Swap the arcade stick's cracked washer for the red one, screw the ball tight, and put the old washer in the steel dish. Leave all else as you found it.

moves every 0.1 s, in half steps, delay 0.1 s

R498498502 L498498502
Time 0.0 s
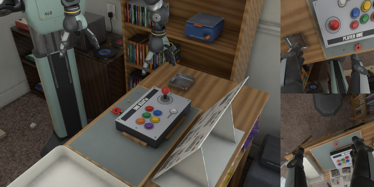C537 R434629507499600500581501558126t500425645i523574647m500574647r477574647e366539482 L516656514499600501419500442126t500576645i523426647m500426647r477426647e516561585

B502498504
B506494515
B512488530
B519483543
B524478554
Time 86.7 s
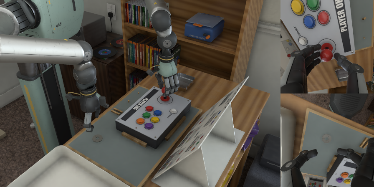C537 R451680449501600502519498598048t500466629i523602629m500532631r477598633e397576410 L523674495500600500424500565034t500525645i523477647m500474647r477477647e506579564

L497498504500432502500t500496499i500502499m500503499r500502499
L497498504500480500500t500491496i500504498m500507498r500504498
L499498504500538498500t500487495i500506498m500510498r500505498e495486493
L499498504500584498500
L500496502500606500500t500488496i500505499m500512497r500504499
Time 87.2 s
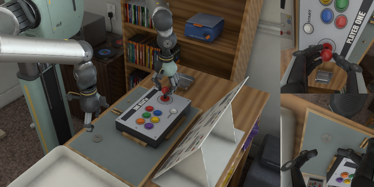C537 R451680450501600502519498598048t500466629i523602629m500532631r477598633e397576410 L523674496500600500424500565030t500521644i523484645m500474647r477482645e505579564

L502498502500612500500e490474488
L502498502500612500500t500489497r500502500
L500496500500608500500t500490497m500512498
L500498500500608500500t500491497i500500501
L500498500500610500500t500492498m500511498r500499501
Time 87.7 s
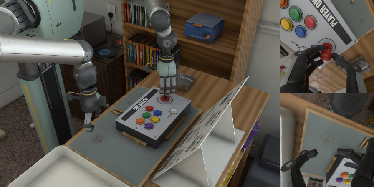C537 R451680450501600502519498598048t500466629i523602629m500532631r477598633e397576410 L524674496500600500518500598030t500521644i523486645m500474647r477485644e503572562

L498498500500610500500i500499501m500509498
L498498502500610500500t500494498i500498500r500498501
L498498502500610500500t500494498m500508498e491490491
L498498502500610500500t500495498i500498500m500507498r500498500e497502493
L498498502500610498500e497502493
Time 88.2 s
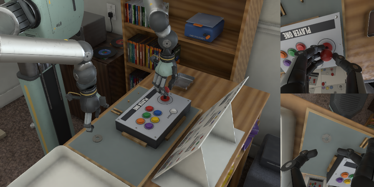C537 R451680449501600502519498598048t500466629i523602629m500532631r477598633e397576410 L524674495500600500590500544030t500522645i523484645m500475647r477483645e501568560

L498498502500610498500e497504493
L497498504500610500500t500493498m500508498e499506494
L497498504500612500500t500492498i500501500r500501500e499504494
L497498504500610498500e499506494
L497498504500608498500t500491498m500509498e499506494
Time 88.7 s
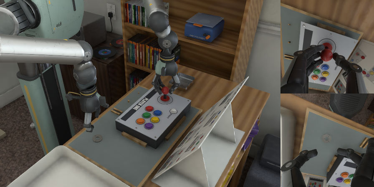C537 R451680449501600502519498598048t500466629i523602629m500532631r477598633e397576410 L524674495500600500583500444030t500523644i523484645m500475647r477482645e501568560

L497498504500610500500e499506494
L497498504500610500500t500492498e499506494
L497498506500608498500t500493498m500508498e499502496
L497498506500610498500t500494498i500499500r500499500e497500493
L497500506500610498500t500495498e499502496
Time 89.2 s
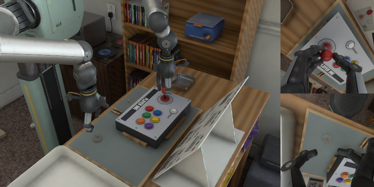C537 R451680449501600502519498598048t500466629i523602629m500532631r477598633e397576410 L523674495500600500483500401030t500522645i523484645m500474647r477483645e501568560

L499498506500610500500e499504496
L499498506500610500500e499502496
L499498504500610498500t500495499m500506499e495496493
L499498504500610498500t500498500m500502500
L499498504500606500500t500499500m500499500
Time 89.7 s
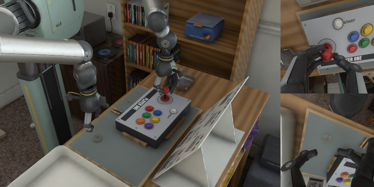C537 R451680450501600502519498598048t500466629i523602629m500532631r477598633e397576410 L523674495500600500411500455031t500523645i523484645m500475647r477482645e500565560

L497498504500570500500t500501500i500499500r500499500
Lm500499500
L500500502500504500500t500501500i500498500m500499500r500498500
Lt500503500i500497500m500497500r500497500
Lt500506500i500492501m500496500r500493501
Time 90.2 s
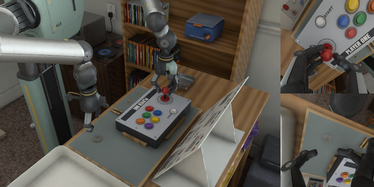C537 R451680450501600502519498598048t500466629i523602629m500532631r477598633e397576410 L523674495500600500400500495035t500525645i523482645m500472647r477480645e498563558

Li500491501m500498500r500493501
Lt500503500r500494501
L499498504500488500500m500502499
L499498504500448500500i500498500r500498500
L500498502498410500500
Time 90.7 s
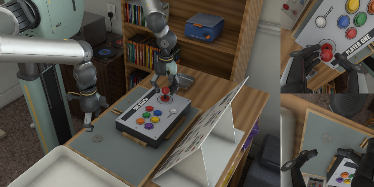C537 R451680449501600502519498598048t500466629i523602629m500532631r477598633e397576410 L523674495500600500402500478041t500529645i523473646m500471647r477473646e499564559

L498500502498392500500r500499500
L500498502500390500500
L500498502500392502500
L498500502500390502500
L499500504500390500500
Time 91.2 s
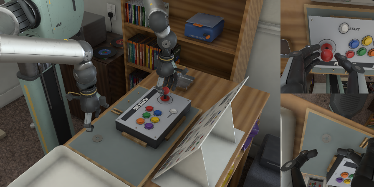C537 R451680449501600502519498598048t500466629i523602629m500532631r477598633e397576410 L523674495500600500468500405040t500529645i523472646m500472646r477472646e503573562

L499498504500390500500
L499498504500390500500
L499500504500390500500e501514496
L501498504500390500500
L499498504500390500500e499506496
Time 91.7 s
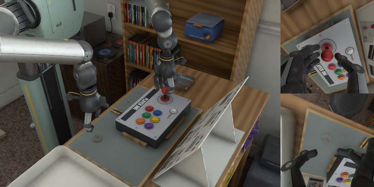C537 R451680450501600502519498598048t500466629i523602629m500532631r477598633e397576410 L524674495500600500558500418040t500529645i523472646m500472646r477472646e505578563

L499500504498392500500e497498493
L499496504498392500500e498496498
L499498506500390500500e500504500
L499498506500390500500e499506496
L497498504500390500500e497502493
